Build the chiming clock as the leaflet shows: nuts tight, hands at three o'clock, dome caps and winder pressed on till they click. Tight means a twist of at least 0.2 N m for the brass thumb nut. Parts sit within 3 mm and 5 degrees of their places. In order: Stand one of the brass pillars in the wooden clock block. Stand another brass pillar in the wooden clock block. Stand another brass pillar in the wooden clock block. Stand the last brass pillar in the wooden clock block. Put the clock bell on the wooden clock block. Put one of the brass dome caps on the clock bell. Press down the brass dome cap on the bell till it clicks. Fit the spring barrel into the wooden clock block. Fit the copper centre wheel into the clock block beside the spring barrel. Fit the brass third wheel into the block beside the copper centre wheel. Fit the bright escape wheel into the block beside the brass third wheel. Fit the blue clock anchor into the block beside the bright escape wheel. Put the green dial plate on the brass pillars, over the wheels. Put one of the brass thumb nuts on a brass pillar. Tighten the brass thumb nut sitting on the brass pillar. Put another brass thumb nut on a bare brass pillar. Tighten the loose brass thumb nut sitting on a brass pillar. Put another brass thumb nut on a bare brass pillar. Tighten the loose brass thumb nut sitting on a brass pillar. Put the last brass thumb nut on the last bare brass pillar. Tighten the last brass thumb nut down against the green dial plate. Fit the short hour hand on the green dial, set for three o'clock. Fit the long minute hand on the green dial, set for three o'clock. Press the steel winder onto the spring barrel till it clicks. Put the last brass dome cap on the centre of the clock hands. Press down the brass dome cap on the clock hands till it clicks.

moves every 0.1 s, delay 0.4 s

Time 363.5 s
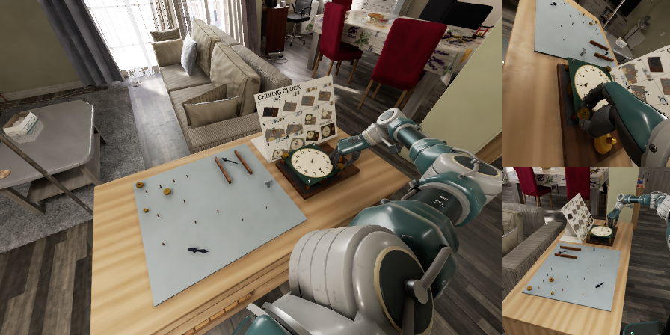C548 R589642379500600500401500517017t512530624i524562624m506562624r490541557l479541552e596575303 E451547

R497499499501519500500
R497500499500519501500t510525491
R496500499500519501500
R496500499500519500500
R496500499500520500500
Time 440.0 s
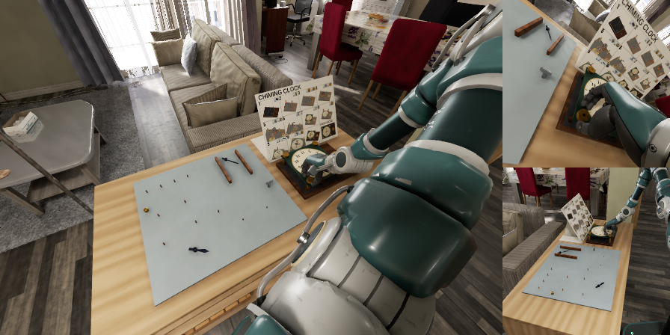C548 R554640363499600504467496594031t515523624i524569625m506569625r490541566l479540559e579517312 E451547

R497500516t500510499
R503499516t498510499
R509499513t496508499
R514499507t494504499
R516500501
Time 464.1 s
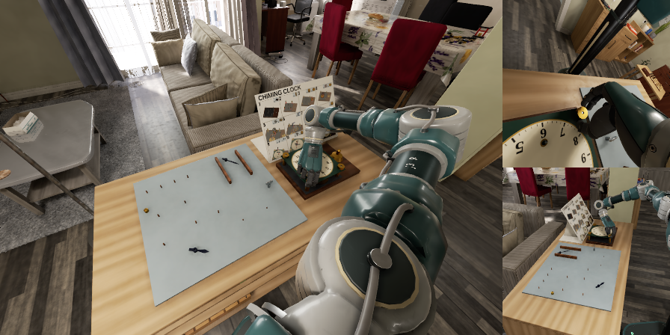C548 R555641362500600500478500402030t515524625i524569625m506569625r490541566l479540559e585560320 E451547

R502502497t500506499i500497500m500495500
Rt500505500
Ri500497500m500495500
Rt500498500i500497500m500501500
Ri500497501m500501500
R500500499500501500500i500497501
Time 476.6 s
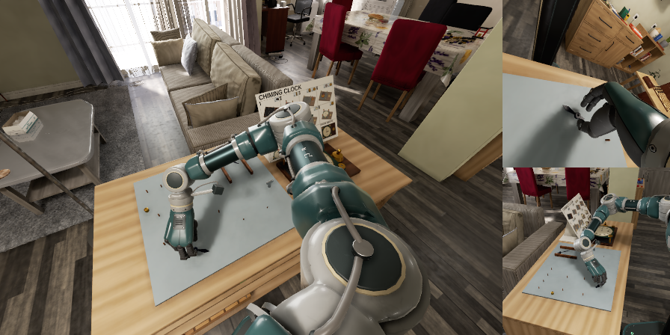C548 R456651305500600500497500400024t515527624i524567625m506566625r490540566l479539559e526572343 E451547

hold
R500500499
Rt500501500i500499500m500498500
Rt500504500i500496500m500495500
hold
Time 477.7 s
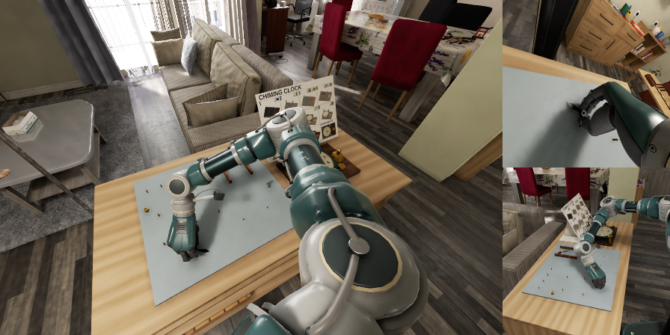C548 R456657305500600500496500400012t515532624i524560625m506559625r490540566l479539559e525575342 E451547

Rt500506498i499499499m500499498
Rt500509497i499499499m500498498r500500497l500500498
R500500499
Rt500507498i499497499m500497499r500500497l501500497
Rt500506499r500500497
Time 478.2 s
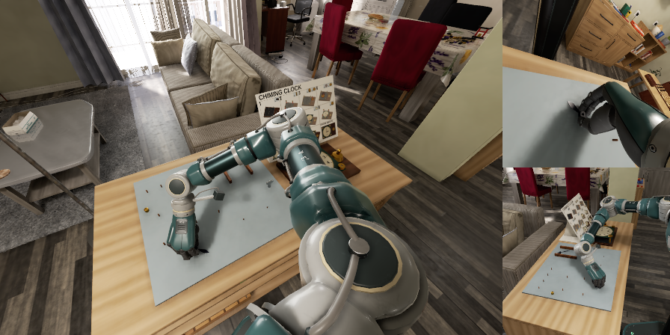C548 R456657305500600500496500400007t515533625i524556626m506555625r490540566l479539559e525575343 E451547

Rm500496499l500500498
Ri500496499r499500497l500501498
hold
hold
Rt500506498r500501499l500501499
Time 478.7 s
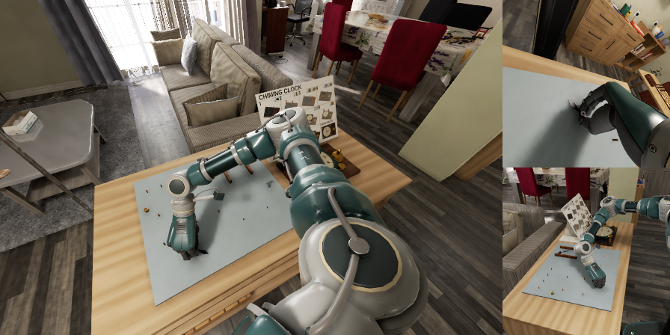C548 R456657305500600500496500400006t515535624i523557625m506555625r491540561l479539556e525575342 E451547

hold
hold
R500501499r500501499
hold
hold
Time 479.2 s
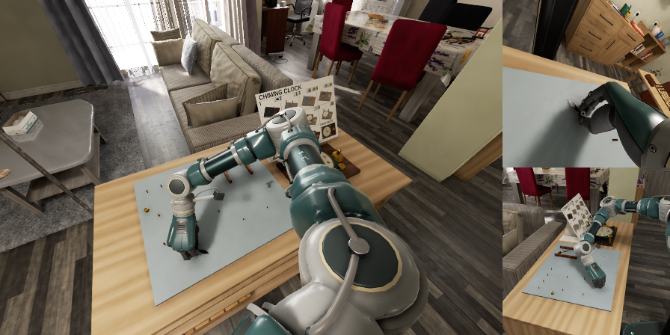C548 R456657305500600500496500400006t515535624i524557625m506555625r490541559l479540554e525575343 E451547

R501488500e504491502
R503477501500501500500e509485503
R506473504500506500500
R509479505500512500500
R512483508500517500500
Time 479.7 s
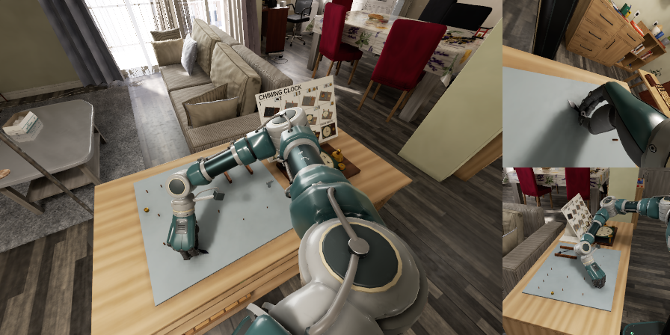C548 R456657305500600500496500400006t515535624i524557625m506555625r490542558l478541553e525575343 E451547

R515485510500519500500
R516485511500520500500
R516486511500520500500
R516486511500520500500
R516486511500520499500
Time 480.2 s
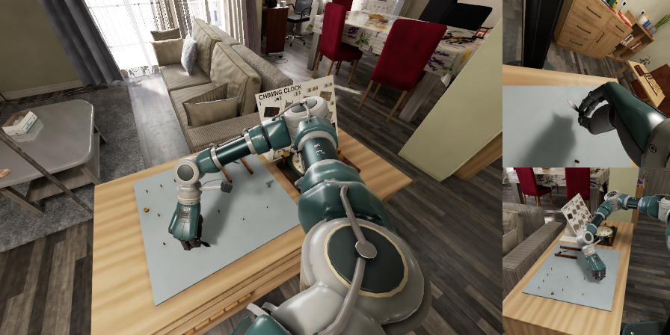C548 R460646309500600500478500402006t515535624i524557625m506555625r490542558l478541553e534568343 E451547

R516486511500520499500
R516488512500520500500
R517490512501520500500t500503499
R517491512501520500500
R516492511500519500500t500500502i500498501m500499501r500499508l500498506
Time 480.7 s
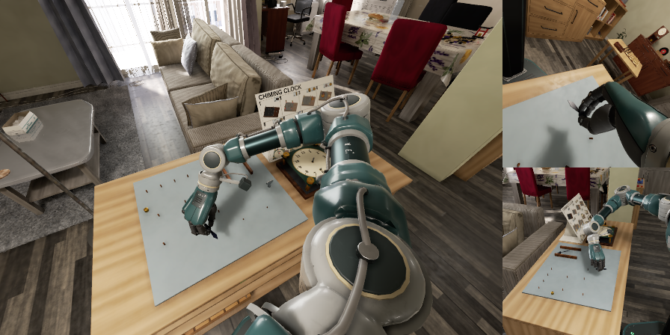C548 R468639314500600500448500414006t515535624i524557625m506555625r490542558l478541553e553564339 E451547

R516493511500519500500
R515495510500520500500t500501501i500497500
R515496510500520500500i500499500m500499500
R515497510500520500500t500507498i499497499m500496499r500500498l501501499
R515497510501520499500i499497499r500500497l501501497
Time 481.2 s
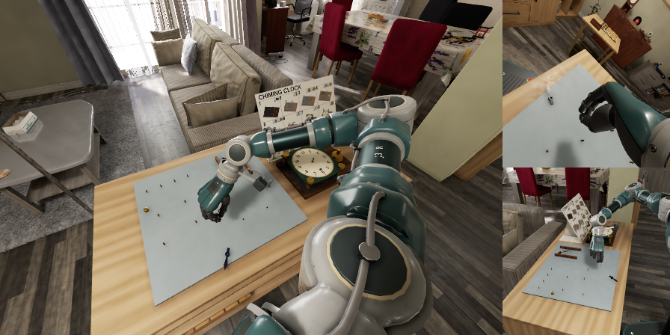C548 R476634321500600500422500438000t515541623i523553625m506552624r490541560l478540555e569561332 E451547

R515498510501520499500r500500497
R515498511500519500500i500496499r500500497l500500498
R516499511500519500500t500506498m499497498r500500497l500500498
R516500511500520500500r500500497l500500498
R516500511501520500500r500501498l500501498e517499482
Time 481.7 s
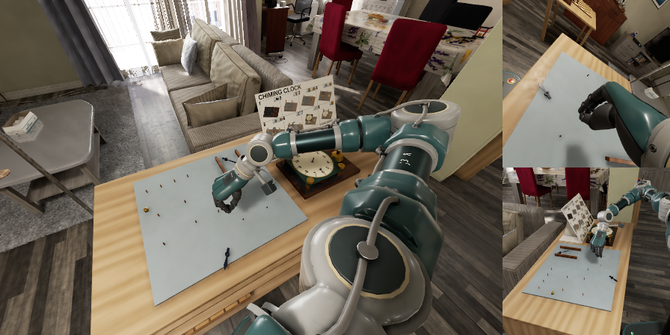C548 R484632327500600500404500472000t515542624i523551625m507550626r490541564l479540557e581559323 E451547

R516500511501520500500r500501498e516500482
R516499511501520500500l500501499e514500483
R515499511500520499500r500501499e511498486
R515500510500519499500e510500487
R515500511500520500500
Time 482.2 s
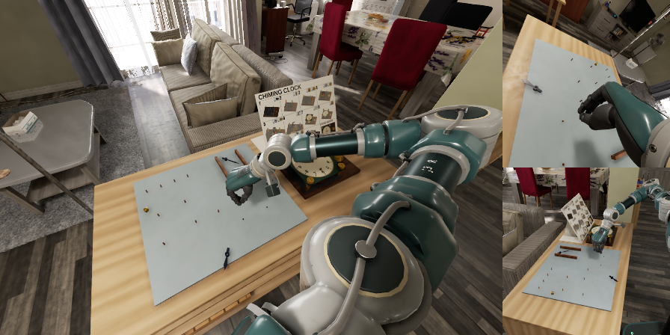C548 R492632333500600500400500504000t515542624i524550625m506550625r490541560l478540554e590557315 E451547

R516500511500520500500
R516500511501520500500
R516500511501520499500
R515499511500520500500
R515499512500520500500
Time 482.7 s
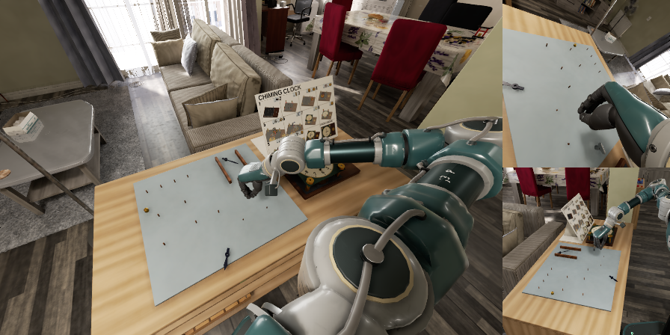C548 R501632340500600500409500541000t515542624i524550625m506550625r490542559l478541553e596557307 E451547

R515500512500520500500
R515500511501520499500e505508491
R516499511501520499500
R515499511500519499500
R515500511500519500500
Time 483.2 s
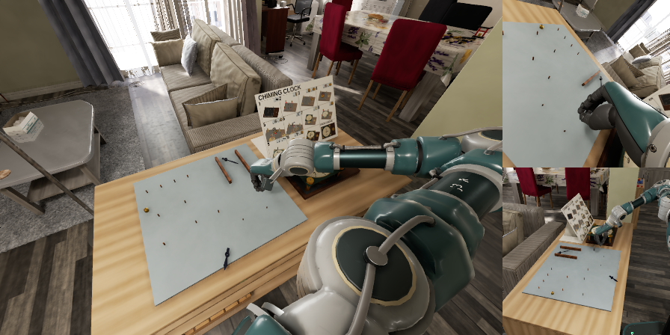C548 R509632347500600500429500570000t515542624i524550625m506550625r490542558l478541553e599558301 E451547

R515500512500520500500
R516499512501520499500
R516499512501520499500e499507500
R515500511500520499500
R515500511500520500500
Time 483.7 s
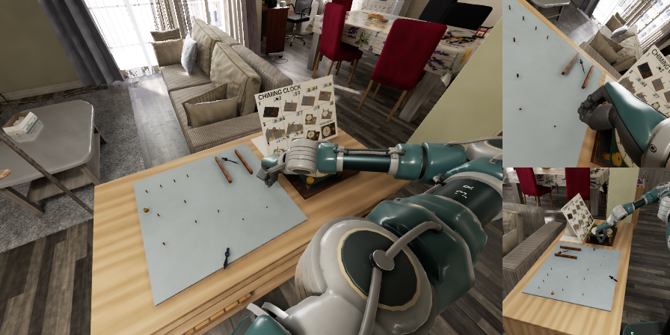C548 R517632353500600500457500590000t515542624i524550625m506550625r490542559l478541553e601560298 E451547

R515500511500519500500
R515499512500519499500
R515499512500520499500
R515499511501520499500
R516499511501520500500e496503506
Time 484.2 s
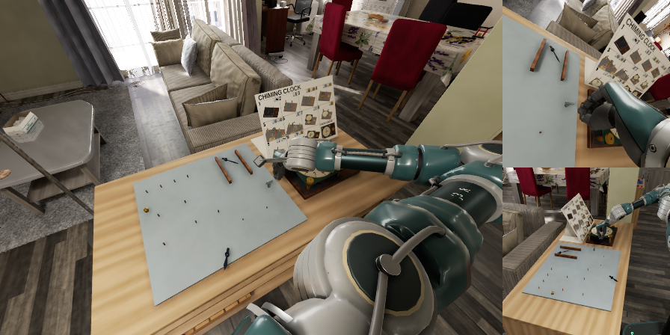C548 R525632359500600500491500600000t515542624i524550625m506550625r490542559l478541553e600563298 E451547

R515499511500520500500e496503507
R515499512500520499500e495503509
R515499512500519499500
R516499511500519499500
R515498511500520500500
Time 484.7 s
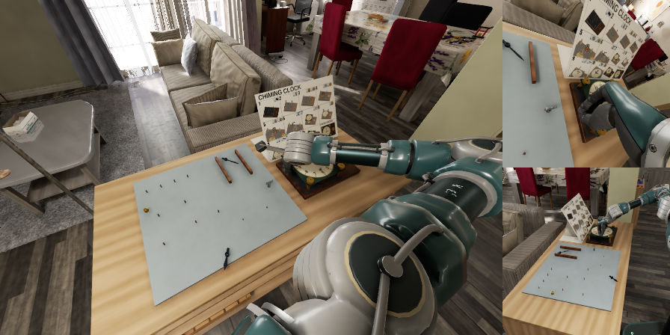C548 R534632365499600500526500596000t515542624i524550625m506550625r490542558l478541553e599563302 E451547

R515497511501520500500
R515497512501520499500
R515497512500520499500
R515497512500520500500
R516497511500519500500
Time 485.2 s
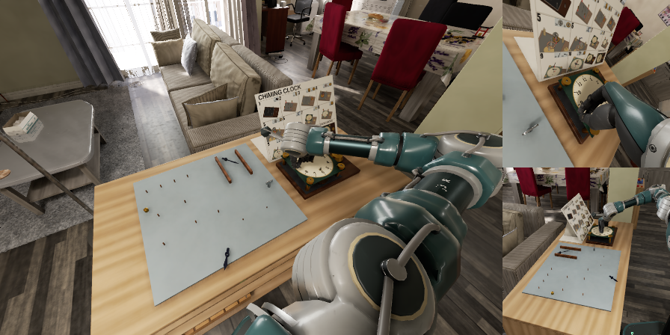C548 R541632371500600499555501584000t515542624i524550625m506550625r490542559l478541553e596564306 E451547

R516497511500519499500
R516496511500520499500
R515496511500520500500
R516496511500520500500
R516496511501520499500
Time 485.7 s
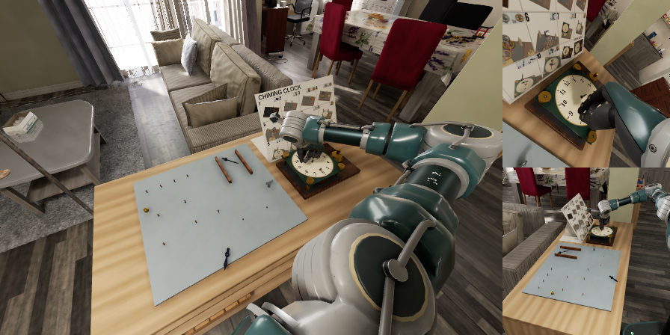C548 R550630378500600500582501557000t515542624i524550625m506550625r490542558l478541553e592563311 E451547

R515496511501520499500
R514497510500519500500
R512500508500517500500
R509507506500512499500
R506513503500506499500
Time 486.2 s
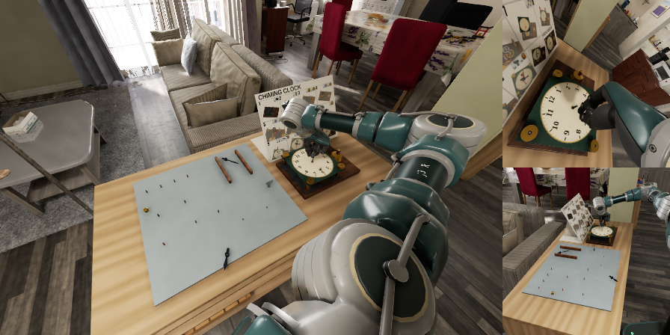C548 R558629383500600500596500528000t515542624i524550625m506550625r490542559l478541553e588562316 E451547

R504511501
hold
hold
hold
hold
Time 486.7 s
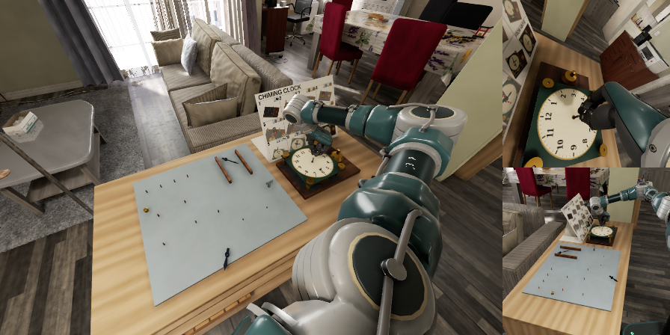C548 R563632387500600499600500503000t515542624i524550625m506550625r490542559l478541553e583560321 E451547

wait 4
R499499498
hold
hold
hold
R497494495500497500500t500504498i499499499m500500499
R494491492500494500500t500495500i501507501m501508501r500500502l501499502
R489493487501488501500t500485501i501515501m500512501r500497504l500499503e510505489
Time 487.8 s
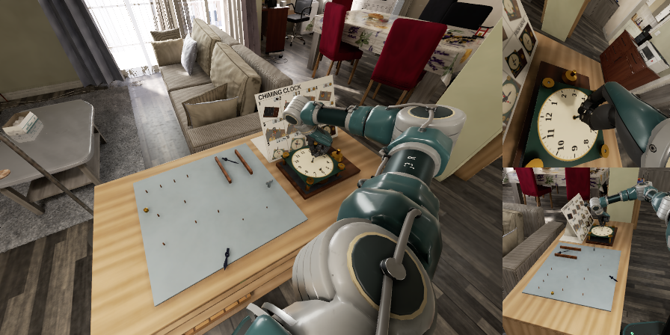C548 R563633388500600499600500503000t515542624i524550625m506550625r490542559l478541553e583560321 E451547

R485499483500484501500t500482500i500517500m500517500r500498506l500500504e512507487
R483502480500481500500t500487500i499513500m500513500l500500503
R482503480500481500500r500501503
R482503479500481500500i500502500r500500502l500500501
R482502480500481500500l500500501
R482502480500480501500
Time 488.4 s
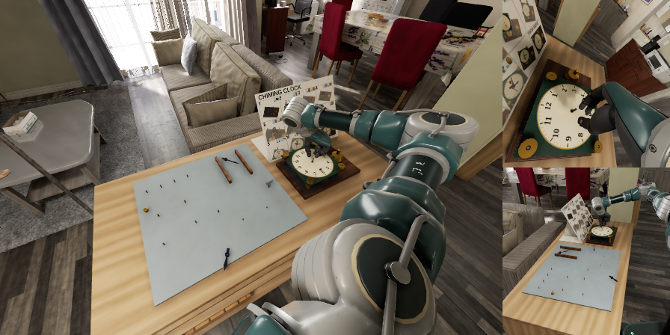C548 R559631383500600500598500518018t515530625i525563626m506562625r490540563l478540556e587562318 E451547

R482503480499480501500l501499501
R483503480500481500500
R482502480500481500500e508503489
R483502480500481500500e508505488
R482502481500481501500
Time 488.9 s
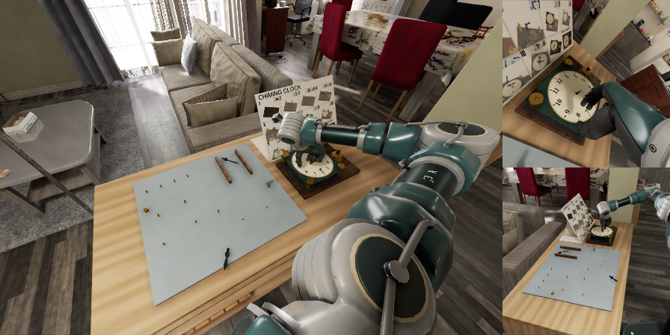C548 R550632374500600500587500550031t515524624i524569626m506570626r490540566l478540559e592563312 E451547

R482503480500481500500
R482503480499481500500
R482503480499481500500
R482503481500481501500
R482502481500480501500
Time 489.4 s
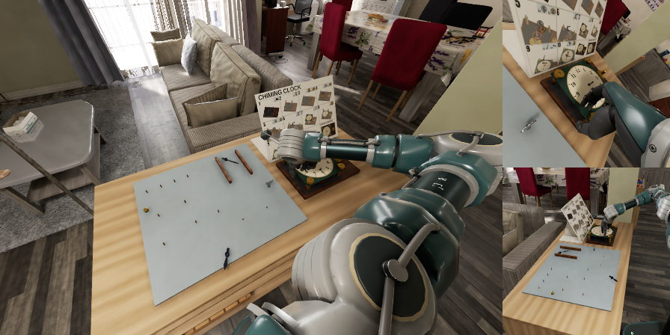C548 R541634364500600500565500576031t515524624i524569626m506570626r490540566l479539559e595564307 E451547

R482502480500480501500
R482502481500481500500
R481502481500481500500e504500494
R480502482500481500500
R481502482500481501500
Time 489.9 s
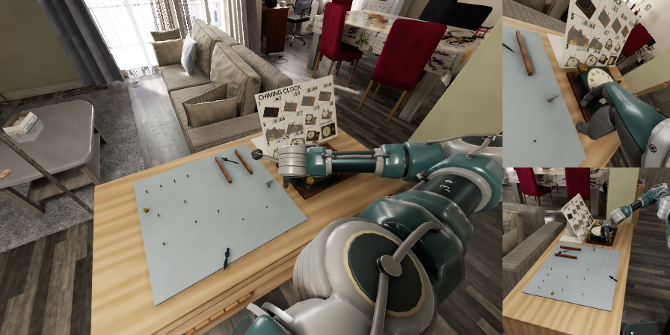C548 R532635355500600500535500594031t515524624i524569626m506570626r490540566l479539559e598563303 E451547

R481502484499481501500
R482501485499480500500
R482500486500480500500
R482500486500481500500
R482500486500481501500e500499499
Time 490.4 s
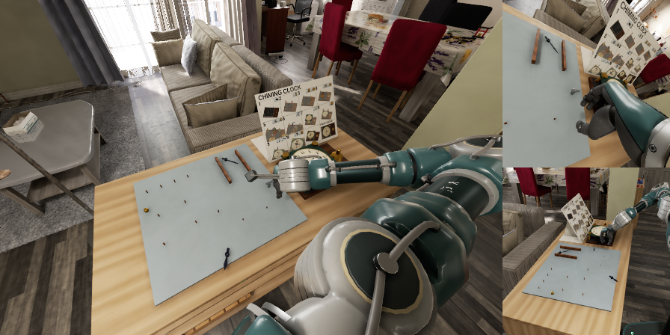C548 R522637346500600500502500600031t515524624i524569626m506570626r490540566l479539559e599562302 E451547

R482501487500481501500
R482500487500481501500
R481500486500481500500
R482501486500481500500
R482501486500481500500
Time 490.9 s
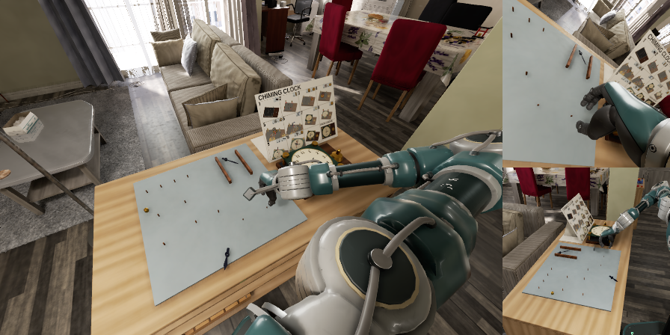C548 R513637339500600500467500595031t515524624i524569626m506570626r490540566l479539559e599560302 E451547

R483501486500481500500
R483501484500480501500
R483502482499480501500
R482503480499481500500
R481504478500481500500
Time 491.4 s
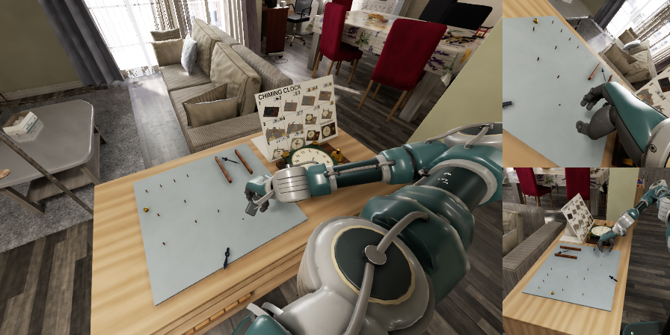C548 R505637333500600500440500580031t515524624i524569626m506570626r490540566l479539559e597558306 E451547

R480505475500481500500
R481505472500481500500
R482505471500481500500
R483506471500481500500
R483507472499481500500
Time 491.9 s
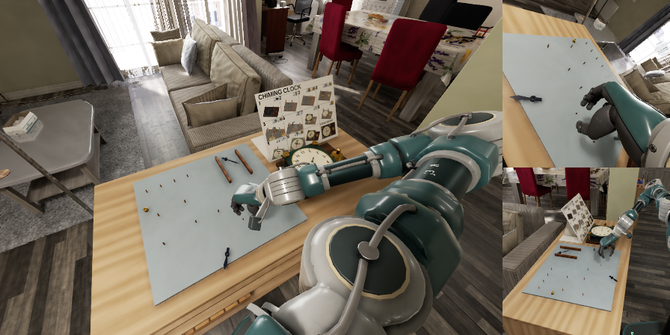C548 R495638323500600500415500552031t515524624i524569626m506570626r490540566l479539559e592557312 E451547

R483507472499481500500
R485507474500482500500
R489511481500487500500
R494514488500493501500
R498511494e491502506
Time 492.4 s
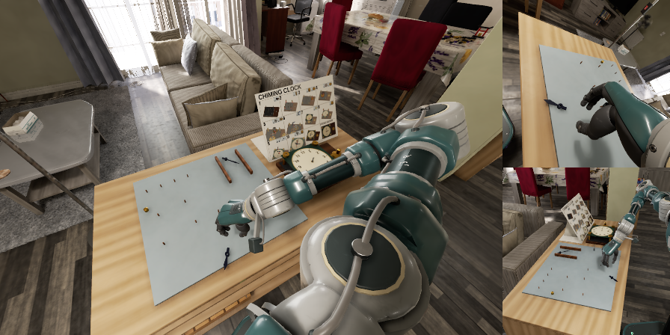C548 R487641311501600501403500524031t515524624i524569626m506570626r490540566l479539559e583559322 E451547

R500505497500499500500
R499500499
hold
hold
hold
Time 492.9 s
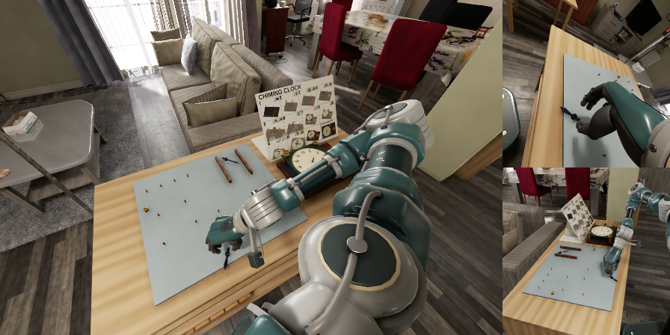C548 R482647301500600500400500502031t515524624i524569626m506570626r490540566l479539559e575563328 E451547

hold
R500507499500501500500t500505500i500495500m500495500
R500514498
R500519498t500501500i499498500m500499500
R499518498t500505499i499496499m500497499r500501498l500500499
R500516499t500501500i500499500m500499500r500501500l500500501
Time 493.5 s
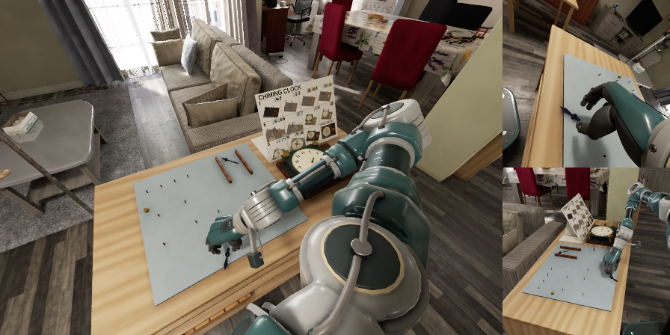C548 R482647301500600500400500501031t515524624i524569626m506570626r490540566l479539559e574563329 E451547

R500513498l500500501
Ri500501500
R500502499
Ri500501500
hold
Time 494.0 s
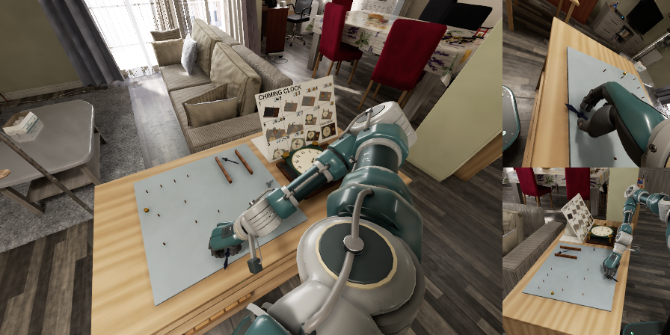C548 R481656301500600500400500502020t515529624i524564625m506565625r491541566l479539559e570566331 E451547

Rt500503500i500498500m500497500
Rt500505500i500495500m500495500
Rm500495500
Rt500504500i500495500m500495500
Rt500504500i500495500m500495500
Rt500504500i500495500m500495500
Rt500499500i500494500m500499500
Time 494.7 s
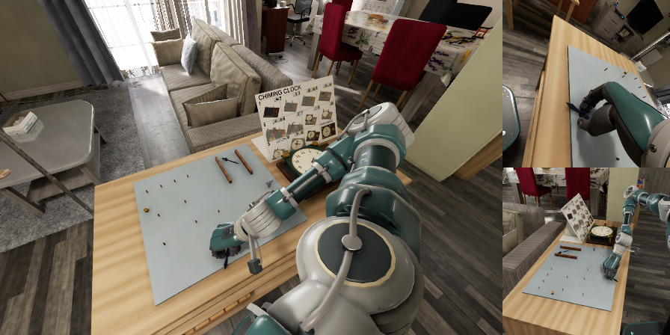C548 R481657301500600500400500502014t515532624i524562625m506561625r490541566l479539560e569566332 E451547

Rt500504499i499498499m500498499r500500499l500500499
Rt500508497i499498498m500497498r500500497l500500497
hold
Rt501509498i499496499m500497499r499500497l501500497
Rt500507498r499500497
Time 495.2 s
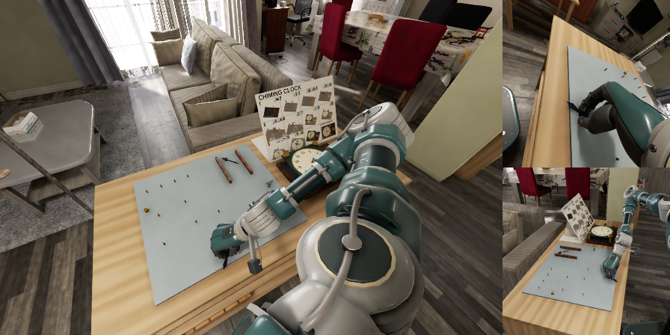C548 R481657301500600500400500502008t515533625i524556626m506556626r490541566l479539560e569566332 E451547

Rm500496499r500500497l500500498
Rr500500497l500500498
hold
Rr500501498l500501498
hold
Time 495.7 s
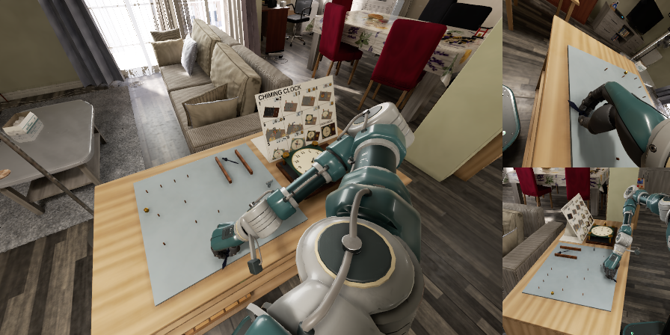C548 R481657301500600500400500502006t515535624i523557626m507556626r490541562l479539556e569566332 E451547

R500501499500501500500
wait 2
R500495500
R501490501
R503489506501505500500
R506491511501510500500
